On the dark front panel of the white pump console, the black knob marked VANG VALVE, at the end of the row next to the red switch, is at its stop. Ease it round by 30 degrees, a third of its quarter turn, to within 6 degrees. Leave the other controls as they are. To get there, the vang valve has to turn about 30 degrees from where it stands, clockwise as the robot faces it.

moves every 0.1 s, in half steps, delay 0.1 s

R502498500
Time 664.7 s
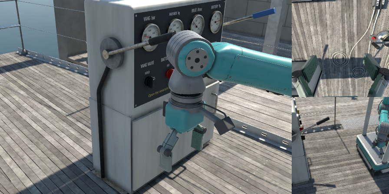C525 R522600387500600500431500428096

R502498508500500504500
R504498520498500508500
R506498542498500516500
R507498564498500524500
R511498582500500528500
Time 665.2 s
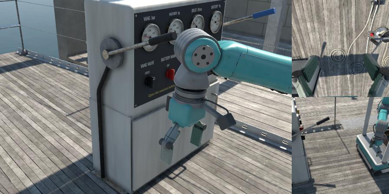C525 R522600396489599498431491428096

R513496596502500530500
R515494604506502530500
R519494606508504528500
R521492604510504526500
R521492604512506524500
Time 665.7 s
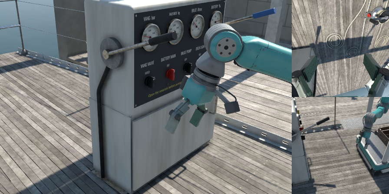C525 R526599422465594501434477429096

R521492604512508522500
R521492604514508522500
R521492606516508520500
R521492606518508516487
R519492606518508516500
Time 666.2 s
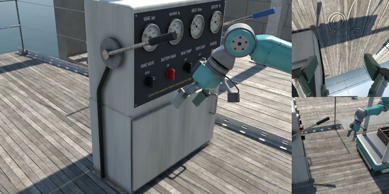C525 R531597451448584514435471430096

R519492606520508514474
R519494608520510512500
R517496608520510512469
R513498606522508510500
R511500606522508508488
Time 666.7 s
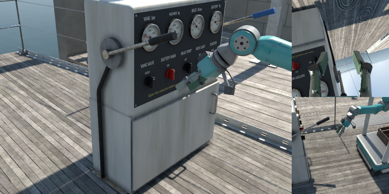C525 R535596484439572534433476430057

R509502608522508506500
R507504608524506504500
R501508608524506504500
R497512608522506502500
R491516604520504498500
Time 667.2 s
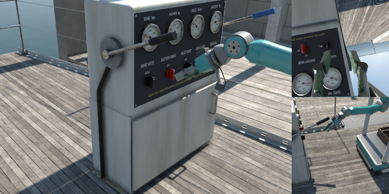C525 R536598511438561549431486429044

R483520602520500498500
R479522590518500496500
R479522572512500496500
R481518550508500496500
R486512532504500496500
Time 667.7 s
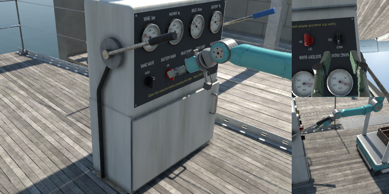C525 R531604535439554558430498428044

R492506514
R498500504
hold
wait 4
R500496498
hold
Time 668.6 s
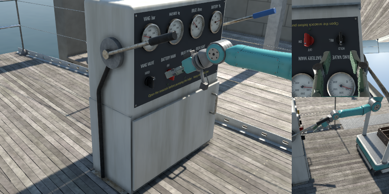C525 R530606538440555558430500428044

hold
R500498500
R492508508500500498500
R482520518498500496500
R466536532496502496500
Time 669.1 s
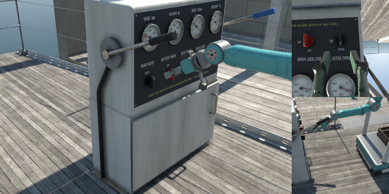C525 R528607539440555558430500428044

R453548543494502494500
R449546547494502494500
R453538547496502496500
R462528540496500496500
R470518532
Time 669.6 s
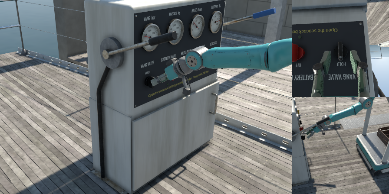C525 R515620551444560557429500429044

R480508522
R488504514
hold
hold
hold
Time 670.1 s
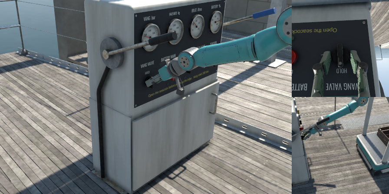C525 R511622555444561556429500429044

R500496500500500500460
R500498500500500500460
R500496498500500500460
R502496498
hold
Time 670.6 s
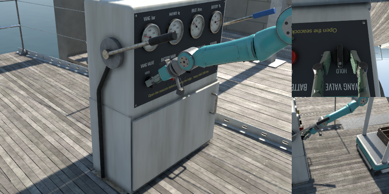C525 R511622555444561556429500429038

R502498500500500500462
hold
hold
hold
R500496500496500504500
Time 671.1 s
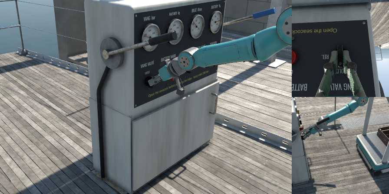C525 R511622556444562556429501429011

R502496500492500508500
R502496500486502514500
R502498500482502520500
R502498500480502522500
R504498502480502522500
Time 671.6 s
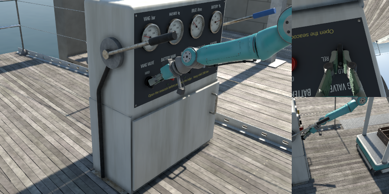C525 R511622556437561548431485429011

R502498502480504522500
R502498502480504520500
R502498500480502520500
R502498500480502520500
R502498500484502514500
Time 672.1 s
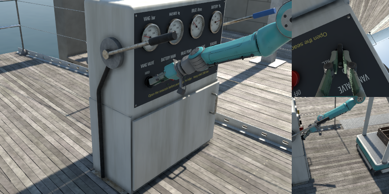C525 R512622556425555537436458435011

R502498500490502508500
R502498500494502504500
hold
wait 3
R502498500498502500533
hold
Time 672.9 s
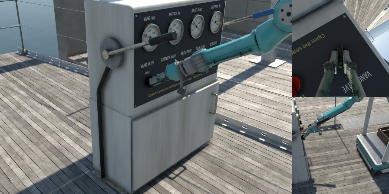C525 R512623556422553535439451438011

hold
hold
hold
hold
R506496492
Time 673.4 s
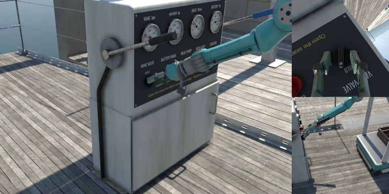C525 R512623557423553535438450439044

R518496478
R536496462
R553496449
R563496437
R569496429
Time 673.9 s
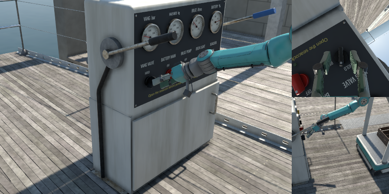C525 R519623549423554535438451439044

R565496433
R547496449
R528496468
R514498486
hold
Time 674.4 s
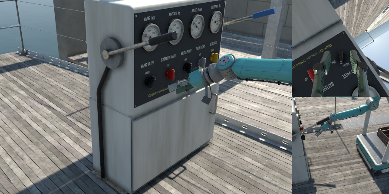C525 R534622534423553535438450439044

hold
R500496498
hold
hold
hold
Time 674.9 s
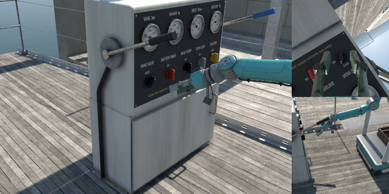C525 R534622534423553535438450439044

hold
hold
hold
hold
hold
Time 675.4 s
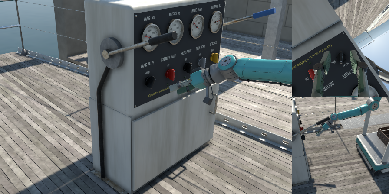C525 R534622534423553535438450439044

done
